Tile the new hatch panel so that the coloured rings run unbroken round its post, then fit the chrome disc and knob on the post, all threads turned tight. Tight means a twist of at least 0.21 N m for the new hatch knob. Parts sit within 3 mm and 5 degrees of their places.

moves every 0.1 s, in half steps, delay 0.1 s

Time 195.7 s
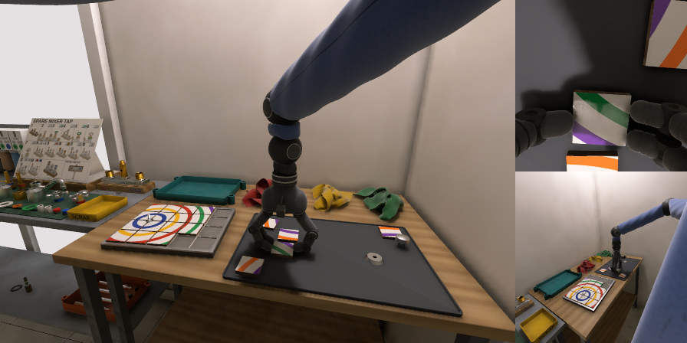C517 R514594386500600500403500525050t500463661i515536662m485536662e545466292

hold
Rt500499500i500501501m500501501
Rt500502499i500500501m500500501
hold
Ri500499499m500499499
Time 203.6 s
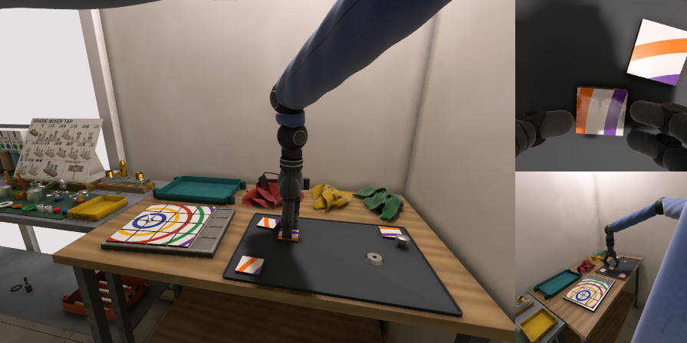C517 R520590403499600500519500598051t500462661i515536663m485536663e541464304

R496514499
R496510499
R498506499
hold
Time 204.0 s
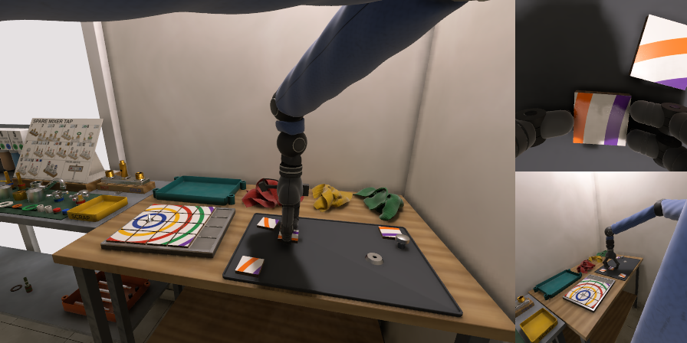C517 R519594403499600500519500598051t500462661i515536663m485536663e542466305

hold
hold
Rt500504497i500496497m500496497
Rt500505497i500495497m500495497
Ri500495498m500495498
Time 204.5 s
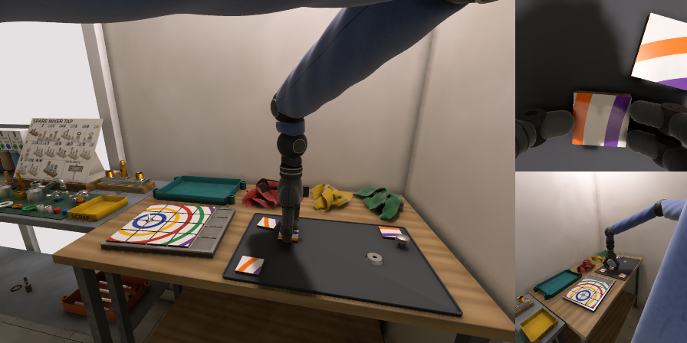C517 R519594403499600500519500598046t500465659i515534661m485534660e542466304

Rt500499501i500501500m500501500
Rt500501500i500500501m500500501
Rt500502500
Rt500503499i500498499m500498499
Rt500503498m500497499
hold
Ri500498499
hold
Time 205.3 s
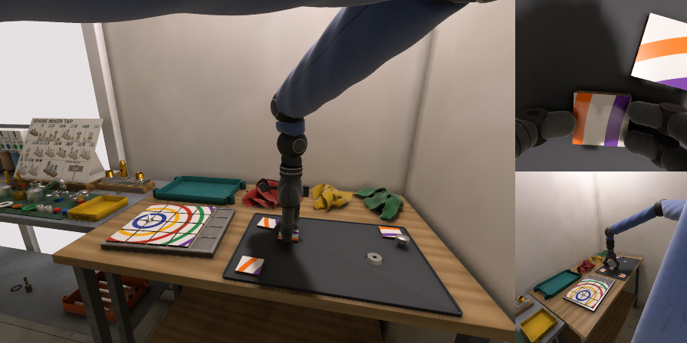C517 R519594403499600500519500598046t500465659i515533660m485533660e542466304

hold
R496496501
hold
R498494501t500505498i500497499m500497499
R498492499
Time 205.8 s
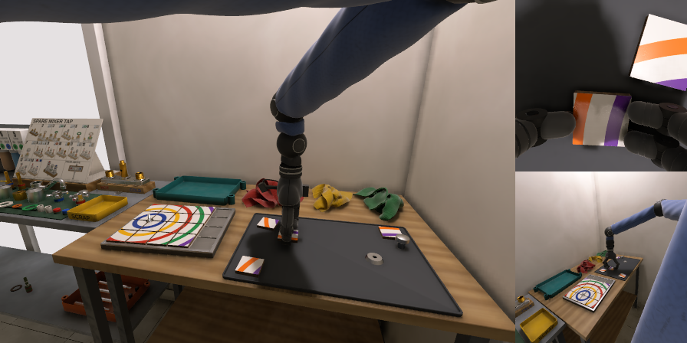C517 R519594403499600500519500598046t500465659i515533660m485533660e541466305

R498488499
R498482499
R496464499500498500500
R489446499500494500500e495472497
